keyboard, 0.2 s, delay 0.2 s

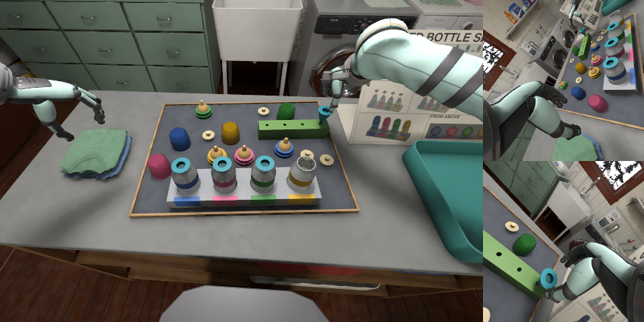R 231 352 456, 0 100 0, 7 0 100, 54, tips 12 6 105, 18 73 105, 3 73 106. L -303 278 286, 0 100 0, -63 0 -78, 46, tips 12 -10 105, 18 -68 105, 3 -69 105. Base. Head 3 45. Camera 493, -1 81 59, 100 1 0

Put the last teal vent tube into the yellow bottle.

R> d1 f12
